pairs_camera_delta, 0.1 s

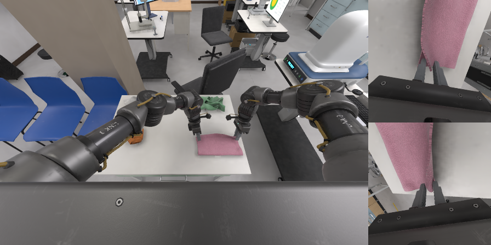R 332 92 778, -5 81 59, -1 -59 81, 18. L 93 94 777, 24 78 57, 0 59 -81, 18. Base. Camera 1543, 0 -53 -85

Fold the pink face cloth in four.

R: position x=+0 y=-8 z=-8 rotation rx=-0.1 ry=+0.0 rz=+0.0 | L: position x=-4 y=-8 z=-10 rotation rx=-0.4 ry=+0.0 rz=+0.0 | base forward=+0 left=+0 turn_left=+0.0
